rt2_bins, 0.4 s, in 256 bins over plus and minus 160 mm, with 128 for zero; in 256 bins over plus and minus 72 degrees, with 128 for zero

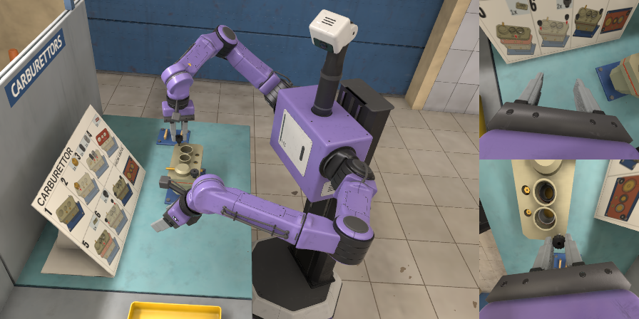R 491 -128 155, -1 0 -100, 99 -12 -1, 24. L 607 172 113, 44 -47 -77, -73 -68 0, 60. Base. Camera 737 890 929, -33 -70 -64, -93 36 8

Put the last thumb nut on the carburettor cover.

0 128 128 122 128 128 100 215 128 128 128 128 128 128 92 128 128 128
